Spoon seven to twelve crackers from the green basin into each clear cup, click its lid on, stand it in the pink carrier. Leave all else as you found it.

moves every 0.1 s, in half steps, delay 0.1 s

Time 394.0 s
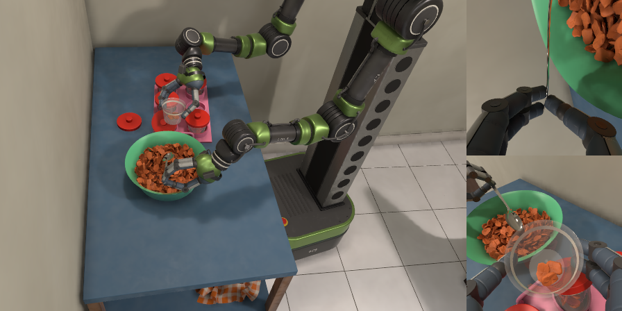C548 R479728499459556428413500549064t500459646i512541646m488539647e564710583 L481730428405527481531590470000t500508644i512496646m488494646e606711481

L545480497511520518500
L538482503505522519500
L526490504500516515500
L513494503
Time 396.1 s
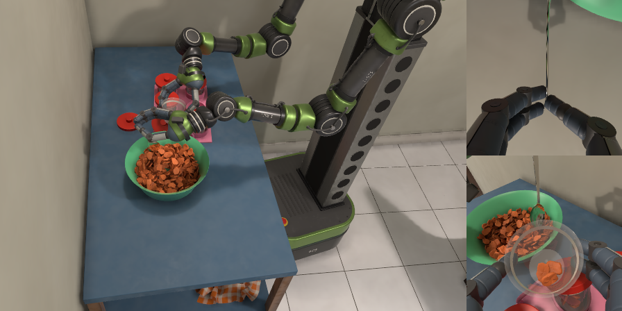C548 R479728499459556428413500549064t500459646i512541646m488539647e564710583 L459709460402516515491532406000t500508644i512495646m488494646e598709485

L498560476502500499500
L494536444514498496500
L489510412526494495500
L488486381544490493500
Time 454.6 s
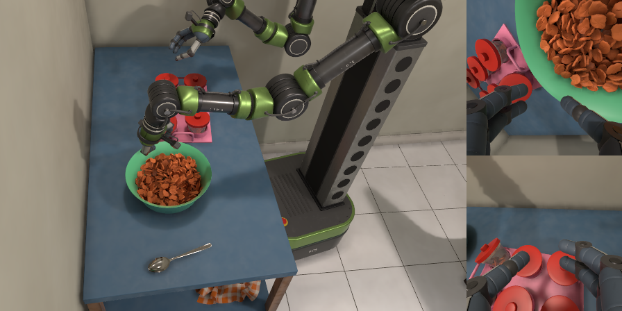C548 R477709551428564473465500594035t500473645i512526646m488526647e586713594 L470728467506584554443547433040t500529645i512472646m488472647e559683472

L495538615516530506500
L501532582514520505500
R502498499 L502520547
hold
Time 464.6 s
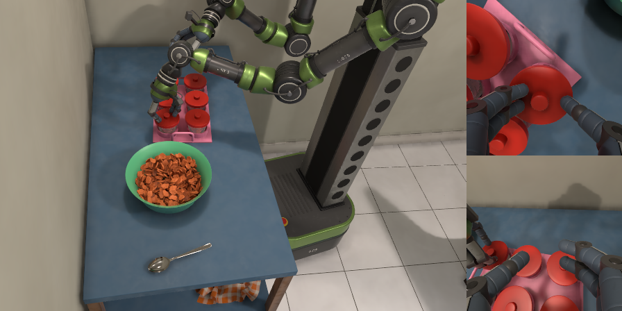C548 R477709551428564473465501594035t500473645i512526646m488526647e586713594 L471742506504600506424507435041t500529646i512473647m488468647e568692500

Lm500501500
Lm500502500
hold
Lm500503500
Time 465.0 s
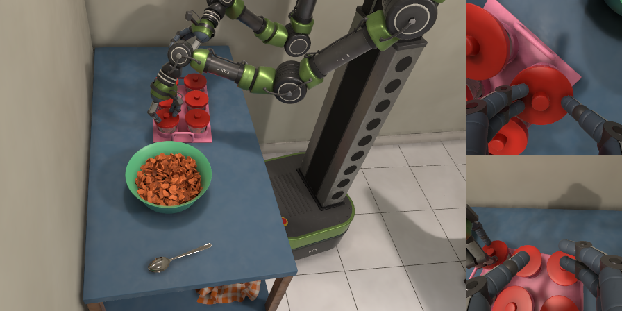C548 R477709551428564473465501594035t500473645i512526646m488526647e586713594 L471742506504600506424507435041t500530646i512473646m488469647e568692500

L504498499t500501500m500504500
L504486499
L502470499t500499500m500504500
L502452499m500502500
L502442499t500498500
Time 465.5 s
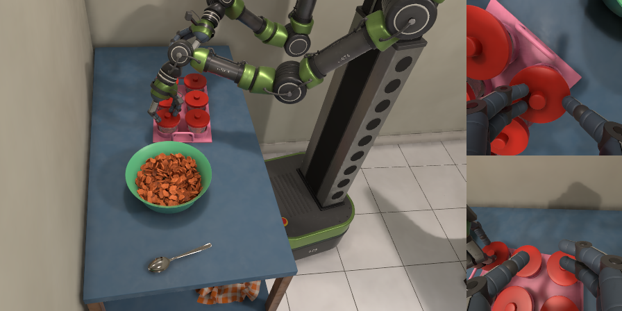C548 R476709551428564473465501594035t500473645i512526646m488526647e586713594 L472740506504600506424507435041t500530646i512473646m488473647e568692500

L502442499m500499500
L502454499m500499500
L502472499
hold
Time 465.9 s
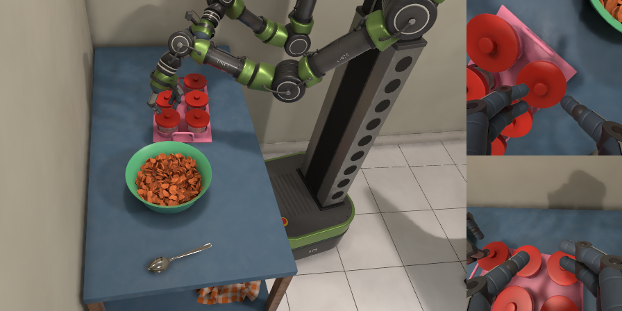C548 R477709551428564473465501594035t500473645i512526646m488526647e586713594 L471731506504600506424507435039t500529646i512473646m488473647e566691500

hold
hold
R506498523t500496500i500504500m500504500 L522486488t500503500i500496500m500496500
R511498551502500499500t500488500i500512500m500512500 L541472475t500511500i500489500m500489500
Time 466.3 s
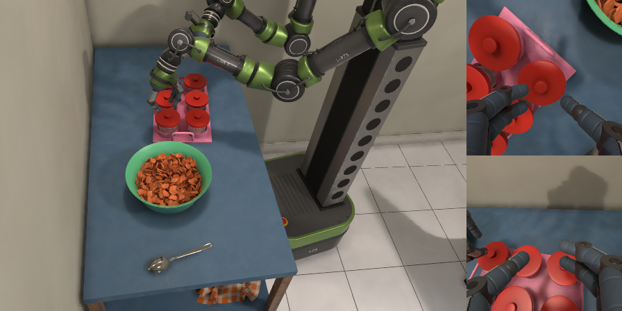C548 R477709551428564473465501594035t500473645i512526646m488526647e586713594 L471730506504600506424507435039t500529646i512473646m488473647e566691501

R519498590501500498500t500488500i500512500 L568454460499500498500
R526498615 L586440449
R528498631 L597434444
R527500629501500502500 L597434444
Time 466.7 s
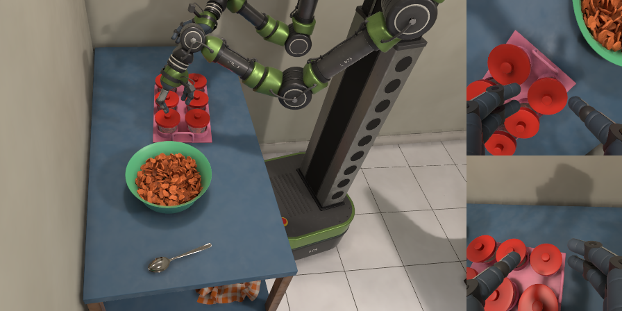C548 R479709566429565473465501594058t500462646i512537646m488537647e588713594 L482722500504600506424507435059t500539646i512463646m488463647e572696498

R522500610 L582444452500500500500
R519500582 L565456464
R510500547 L540474477
R506498521 L520486489
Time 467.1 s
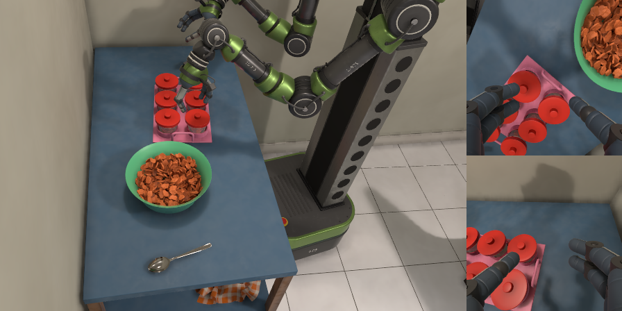C548 R482709584428564473465500594059t500461645i512538646m488537647e590713594 L496713492504600506424507435060t500539646i512462646m488462647e580701495

hold
hold
hold
hold
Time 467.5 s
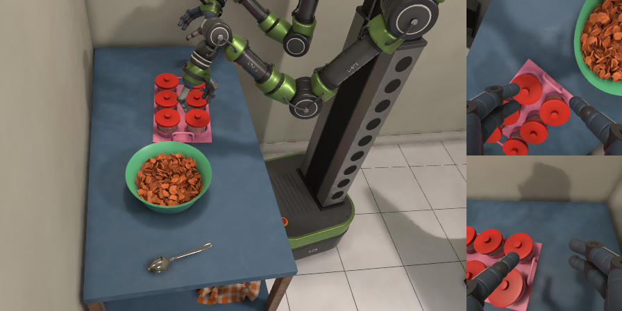C548 R482709585428564473465500594059t500461645i512538646m488537647e589713594 L497712492504600506424507435060t500539646i512462646m488462647e581701494

hold
hold
hold
hold
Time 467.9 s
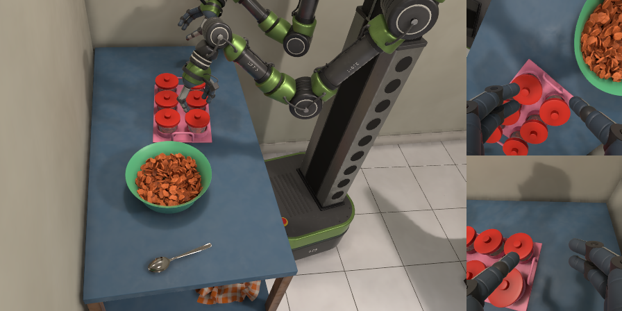C548 R483709585428564473465500594059t500461645i512538646m488537647e589713594 L497712492504600506424507435060t500539646i512462646m488462647e581701494

hold
hold
hold
hold
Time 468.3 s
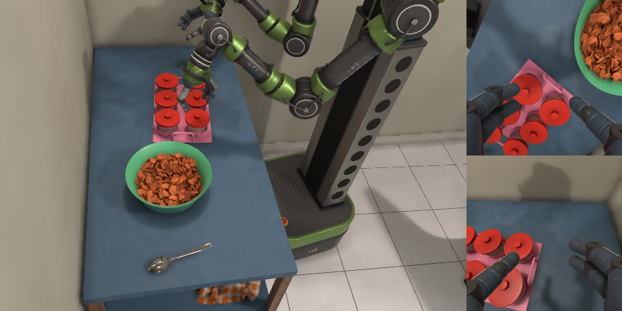C548 R483709585428565473465500594059t500461645i512538646m488537647e589713594 L497712492504600506424507435060t500539646i512462646m488462647e581701494

done
